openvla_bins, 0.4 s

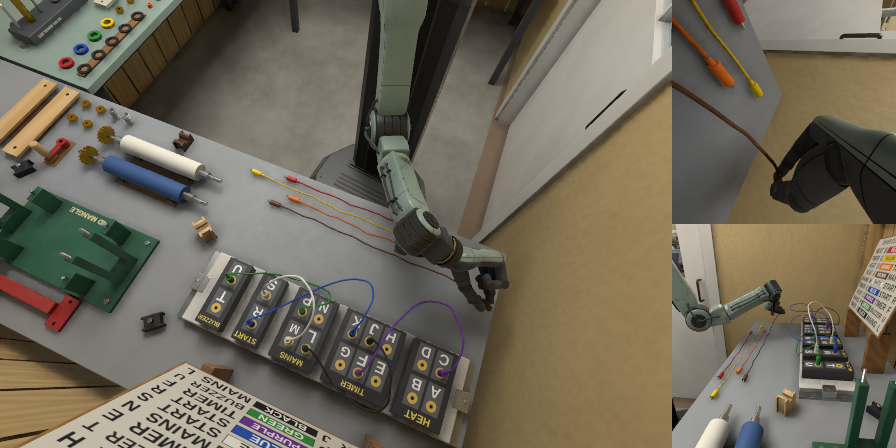R 331 169 772, 37 90 22, 83 -42 36, 1, tips 20 41 149, 21 70 151, 8 53 81, -14 50 72. Base. Camera 852, 2 -41 -91

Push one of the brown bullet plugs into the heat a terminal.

116 152 114 121 131 185 0 128 130 128 128 127 128 128 128 128 128 128 128 128 128 128
